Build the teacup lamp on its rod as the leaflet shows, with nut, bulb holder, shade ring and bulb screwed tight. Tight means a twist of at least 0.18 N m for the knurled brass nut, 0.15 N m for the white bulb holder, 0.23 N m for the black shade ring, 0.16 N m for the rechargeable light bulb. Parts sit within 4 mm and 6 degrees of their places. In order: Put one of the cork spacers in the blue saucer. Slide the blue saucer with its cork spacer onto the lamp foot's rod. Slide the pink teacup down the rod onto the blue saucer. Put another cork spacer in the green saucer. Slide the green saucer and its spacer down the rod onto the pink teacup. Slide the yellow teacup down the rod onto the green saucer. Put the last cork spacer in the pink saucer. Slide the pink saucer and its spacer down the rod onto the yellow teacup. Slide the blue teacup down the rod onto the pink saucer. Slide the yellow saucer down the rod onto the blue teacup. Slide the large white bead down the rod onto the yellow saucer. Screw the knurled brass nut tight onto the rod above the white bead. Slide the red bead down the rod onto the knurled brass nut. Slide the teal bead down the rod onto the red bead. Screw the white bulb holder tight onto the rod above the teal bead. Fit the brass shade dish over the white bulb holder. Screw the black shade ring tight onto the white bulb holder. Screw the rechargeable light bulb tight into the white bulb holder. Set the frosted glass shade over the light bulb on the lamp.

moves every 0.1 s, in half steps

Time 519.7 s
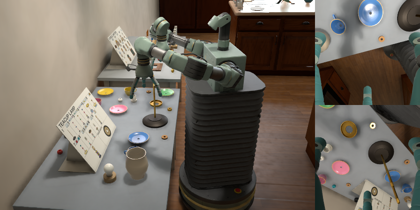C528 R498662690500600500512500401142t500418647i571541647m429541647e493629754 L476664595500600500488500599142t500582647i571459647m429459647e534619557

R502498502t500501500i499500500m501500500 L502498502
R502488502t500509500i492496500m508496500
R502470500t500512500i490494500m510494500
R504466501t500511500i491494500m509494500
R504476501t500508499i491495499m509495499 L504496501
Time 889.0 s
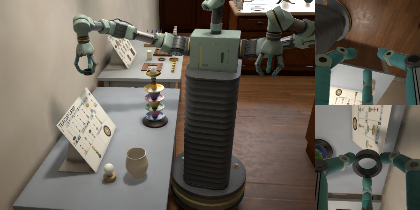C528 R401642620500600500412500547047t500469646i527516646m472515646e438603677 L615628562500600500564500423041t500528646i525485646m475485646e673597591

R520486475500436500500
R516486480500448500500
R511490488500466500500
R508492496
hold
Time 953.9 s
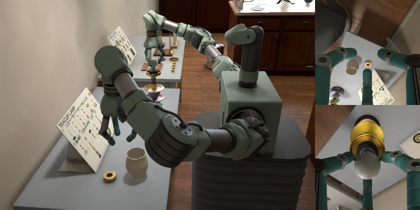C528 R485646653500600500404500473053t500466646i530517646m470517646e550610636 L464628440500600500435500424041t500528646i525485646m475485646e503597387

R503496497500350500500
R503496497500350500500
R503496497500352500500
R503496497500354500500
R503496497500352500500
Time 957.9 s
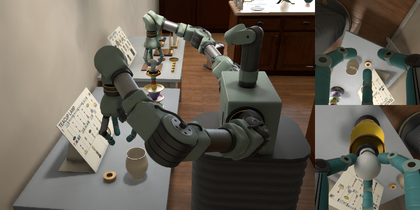C528 R485646653500600500519500402040t500472646i525513646m476515645e550610636 L464628440500600500435500424041t500528646i525485646m475485646e503597387

R503494497500542500500i473488486
R503494497500538500500
R503494497500530500500
R503494497501522499500
R503494497501518499500i472489486m521484488
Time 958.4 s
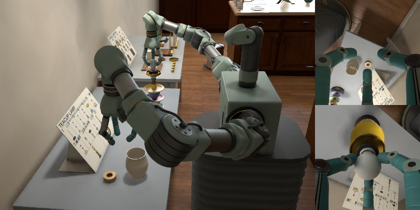C528 R485647653500600500495500400040t500472645i526513646m478516645e550611637 L464628440500600500435500424041t500528646i525485646m475485646e503597387

R503496497500496500500
hold
hold
hold
hold
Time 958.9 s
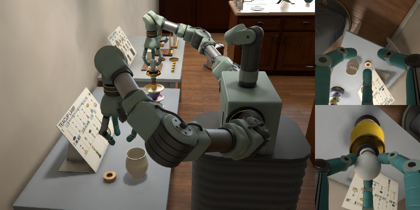C528 R485647653500600499497499400040t500472645i525514646m477515645e550611637 L464628440500600500435500424041t500528646i525485646m475485646e503597387

R503496497500506500500
R503496497500510500500
R503496497500510500500
Ri472489486m521483488
hold
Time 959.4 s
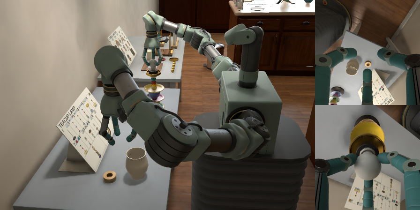C528 R485647653500600499493499400040t500472645i525513646m477515645e550611637 L464628440500600500435500424041t500528646i525485646m475485646e503597387

hold
hold
Ri471490486
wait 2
Rt500509497i485495494m511491495
Rt500499500i500499500m501500500
R503498497t500499500i501501500m499501500
Rt500498500i502501500m498501500
Rt500497500i502502500m497501500
Rm498501500
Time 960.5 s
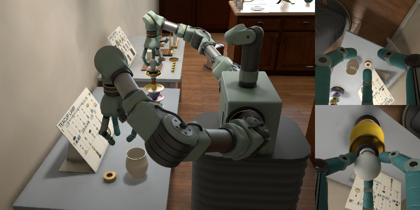C528 R485647653500600499492499400046t500469646i528515646m475517646e550611637 L464628440500600500435500424041t500528646i525485646m475485646e503597387

R503496497t500499500m498501500
Rt500499500i501502500m497501500
Rt500499500i501502500
Rt500498501m497500501
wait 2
R503472497
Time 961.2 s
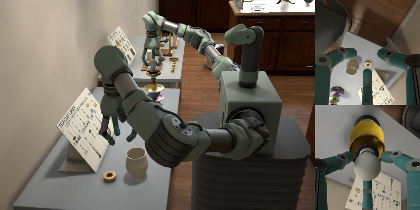C528 R485647653500600499492499400053t500465647i530517646m470518647e550611637 L464628440500600500435500424041t500528646i525485646m475485646e503597387

R503448497t500496500i504502500m496502500e488460483
R501426490t500487500i511506500m489506500
R500420477t500480500i518510500m482510500
R493428444t500476500i521512500m479512500
R489442408e490460479
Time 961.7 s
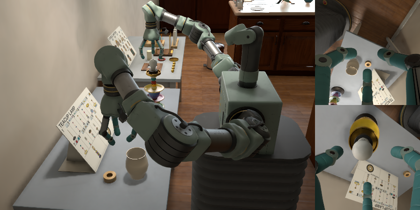C528 R484634650500600499492499400090t500446647i546526647m454527647e548602633 L464628440500600500435500424041t500528646i525485646m475485646e503597387

R484460381
R482478372
R482502369
R484526373
R485550380
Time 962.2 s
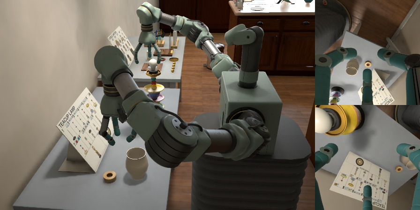C528 R480632621500600500492500400109t500437647i554531646m446531647e545600631 L464628440500600500435500424041t500528646i525485646m475485646e503597387

R486566386499500501500
R486574388
R486576391
R486578391
R486578391
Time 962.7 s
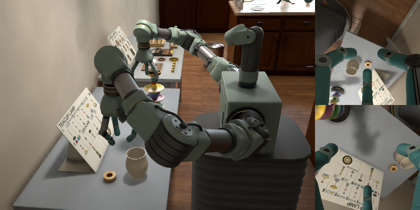C528 R476647600500600500492500400109t500437647i554531646m446531647e536610631 L464628440500600500435500424041t500528646i525485646m475485646e503597387

R484578390
R486578391
R486578391
R486578391
R486578391
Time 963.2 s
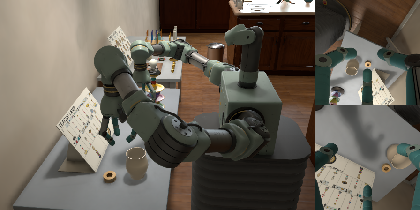C528 R472666575500600500492500400109t500437647i554531646m446531647e522620625 L464628440500600500435500424041t500528646i525485646m475485646e503597387

R486576391
R486576391
R486576391
R486578391
R487578393
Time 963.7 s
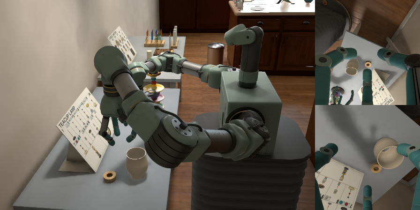C528 R468683551500600500492500400109t500437647i554531646m446531647e507631612 L464628440500600500435500424041t500528646i525485646m475485646e503597387

R487574398
R489568408
R490558421
R493552435
R495548451
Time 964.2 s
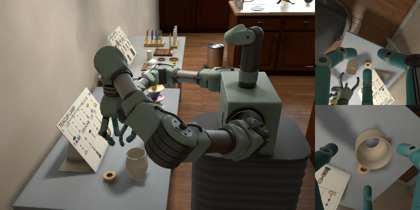C528 R466697533500600500492500400109t500437647i554531646m446531647e496641597 L464628439500600500435500424041t500528646i525485646m475485646e503597387

R497546463
R498530479
hold
R501502499
hold
hold
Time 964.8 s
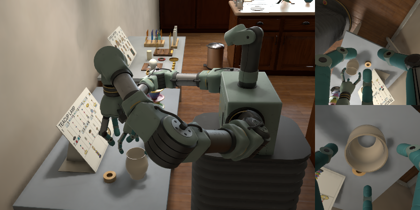C528 R465702529500600500492500400109t500437647i554531646m446531647e495646593 L464628439500600500435500424041t500528646i525485646m475485646e503597387

hold
hold
hold
R503498506
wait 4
R503514503
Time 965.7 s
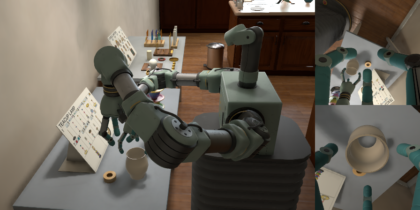C528 R465702530500600500492500400109t500437647i554531646m446531647e495646594 L464628439500600500435500424041t500528646i525485646m475485646e503597387

R504530504
R504544504
R503544503
R504538501
R503528500
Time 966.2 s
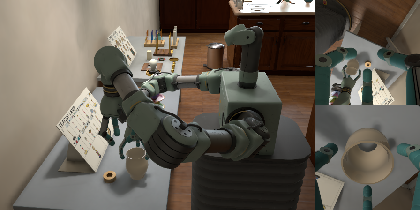C528 R465711530500600500492500400109t500437647i554531646m446531647e496651594 L464628440500600500435500424041t500528646i525485646m475485646e503597387

R503520500
R501516501t500507500i496498500m503498500
Rt500515500i489494500m510494500
R501504501t500513500i489494500m510494500
Ri489494500m510494500
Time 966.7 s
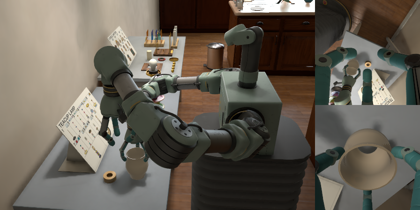C528 R465714530500600500492500400087t500450647i545526646m454526647e496654594 L464628439500600500435500424041t500528646i525485646m475485646e503597387

Ri495497500m510494500
Rt500490500i500500501m504498500
Rt500494500i497498500
Rt500500499i491495499m508496499
Rt500510500i485492498m513493498
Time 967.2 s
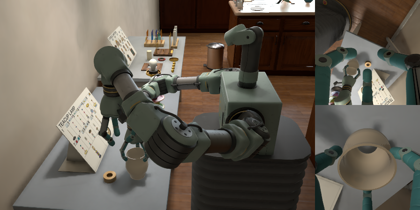C528 R465714530500600500492500400084t500446647i543524647m458523647e496654593 L464628439500600500435500424041t500528646i525485646m475485646e503597387

Rt500510499i484491497m515492497
hold
hold
R503486503
R503474503
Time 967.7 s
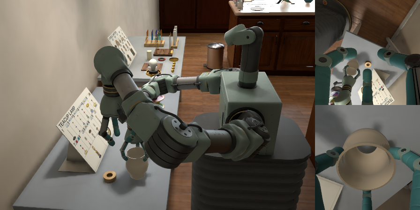C528 R466713530500600500492500400081t500448646i542522646m459522646e496654594 L464629439500600500435500424041t500528646i525485646m475485646e503597387

R501456504
R500442511501500501500i485494498
R498428528
R497418550
R493408571
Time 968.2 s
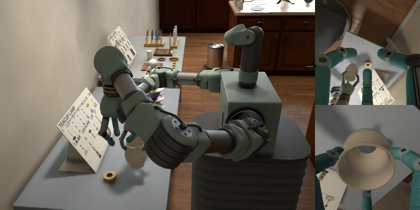C528 R465700536499600501492501400081t500448646i542523646m458522646e497646597 L464628439500600500435500424041t500528646i525485646m475485646e503597387

R490404588501500501500
R489400595
R492398598
R494398598503500500500
R496398596504500501500
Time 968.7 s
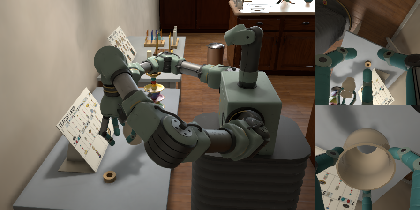C528 R462680556499600502492501400081t500448646i542523646m458522646e504631610 L464628440500600500435500424041t500528646i525485646m475485646e503597387

R500398595
R501398593
R504398596501500501500
R506396595503500503500
R509396595m515495498
